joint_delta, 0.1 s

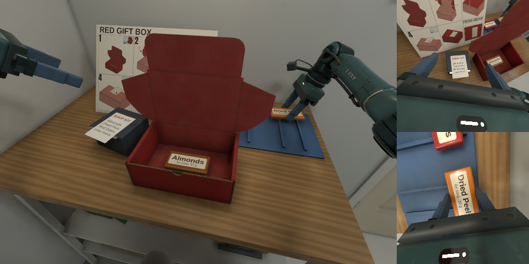R joints 75 41 -49 36 -100 95 -80, 599 -427 30, 11 35 -93, 95 -32 -1, 57. L joints 60 19 -2 99 63 -112 161, 538 183 251, 46 -61 -64, -82 -57 -4, 110. Torso joints 319. Base. Camera 113 -16 406, 75 -15 -64, -19 -98 0

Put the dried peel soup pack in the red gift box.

R504500500501500503502491
